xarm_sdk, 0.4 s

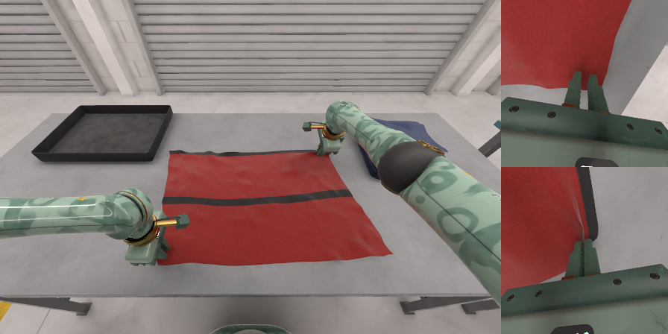R 695 -270 818, 24 0 -97, 97 2 24, 3. L 327 229 816, 0 0 -100, -100 0 0, 12. Base. Head 0 49. Camera 152 0 1350, 66 0 -75, 0 -100 0
right.set_servo_cartesian([694.7, -269.9, 817.7, 166.1, 0.0, 91.0])
right.set_gripper_position(26)
left.set_servo_cartesian([326.5, 229.2, 816.3, 179.9, -0.2, -89.9])
left.set_gripper_position(93)
base.move(0.0, 0.0, 0.0)
head.move(-0.1, 48.7)

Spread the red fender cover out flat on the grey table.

right.set_servo_cartesian([694.2, -269.9, 813.1, 166.1, 0.0, 91.0])
right.set_gripper_position(40)
left.set_servo_cartesian([325.6, 229.4, 809.4, 179.9, -0.2, -89.9])
base.move(0.0, 0.2, 0.0)
head.move(-0.3, 48.7)
